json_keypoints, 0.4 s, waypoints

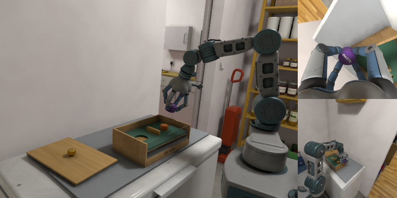R 495 -146 167, 34 -10 -93, 11 99 -6, 48, tips 0 -34 157, 33 0 157, 0 33 157, -34 0 157. Base. Camera 76 836 465, 48 -84 -25, -86 -50 6
{"arm": {"points": [453.6, -134.2, 279.2, 491.1, -179.8, 169.3, 498.8, -112.3, 165.0], "thumb": [0.0, -33.8, 156.7], "index": [33.0, 0.0, 157.2], "middle": [0.0, 33.3, 157.3], "ring": [-34.4, 0.0, 156.8]}, "base": [0.0, 0.0, 0.000]}

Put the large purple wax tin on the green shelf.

{"arm": {"points": [468.3, 8.2, 296.5, 501.5, -16.4, 180.7, 501.2, 37.0, 181.6], "thumb": [0.0, -22.4, 152.3], "index": [14.2, 0.0, 149.8], "middle": [0.0, 13.6, 149.6], "ring": [-17.6, 0.0, 150.5]}, "base": [0.1, 0.0, 0.000]}
